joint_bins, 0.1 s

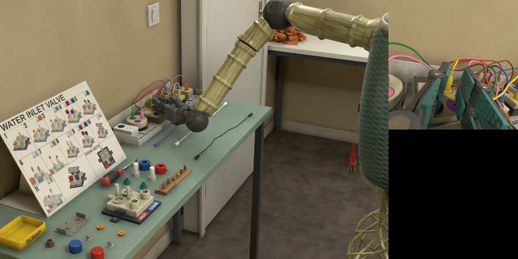R joints 98 18 33 83 10 80 141, 1002 -241 78, 91 -41 -2, -41 -91 2, 20. Torso joints 686. Base. Camera -23 1583 906, 39 -82 -41, -90 -43 0

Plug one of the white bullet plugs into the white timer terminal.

137 134 127 138 137 111 115 46 128 128 128 128
